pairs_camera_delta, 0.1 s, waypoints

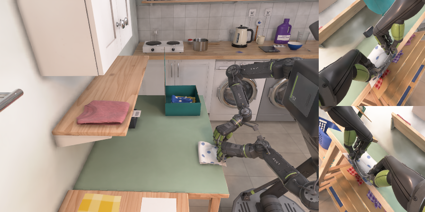R 326 214 1160, -33 89 33, -83 -11 -54, 0, tips 15 41 124, 21 51 126, 4 48 126, -12 47 122, -27 49 109. L 316 259 1082, -30 70 65, 79 57 -24, 0, tips 16 -36 125, 22 -49 125, 5 -45 124, -13 -47 122, -28 -49 109. Base. Camera 1625, -3 -86 -51

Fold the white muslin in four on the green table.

R: position x=+1 y=-2 z=+0 rotation rx=-1.3 ry=-1.0 rz=+2.7 thumb thumb_x=+5 thumb_y=+38 thumb_z=-22 index index_x=-3 index_y=-25 index_z=-12 middle middle_x=+1 middle_y=-13 middle_z=-7 ring ring_x=+0 ring_y=+1 ring_z=+0 little little_x=+0 little_y=+0 little_z=+0 | L: position x=+2 y=+1 z=+0 rotation rx=+1.1 ry=-1.6 rz=+1.6 thumb thumb_x=+4 thumb_y=-41 thumb_z=-23 index index_x=-4 index_y=+23 index_z=-12 middle middle_x=+0 middle_y=+10 middle_z=-6 ring ring_x=+0 ring_y=+0 ring_z=+0 little little_x=+0 little_y=-1 little_z=+0 | base forward=-1 left=+0 turn_left=+0.0
